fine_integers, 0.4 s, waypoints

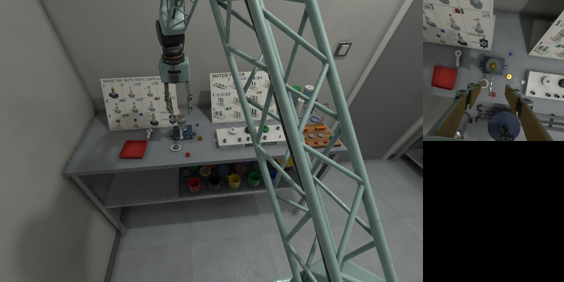R 832 273 219, -1 0 -100, 0 -100 0, 72. Camera 62 201 737, 72 -8 -69, -10 -99 0
83231,27281,21895,-31407,19,115,7179

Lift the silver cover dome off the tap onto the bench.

89576,28186,20465,-31419,22,8,7179
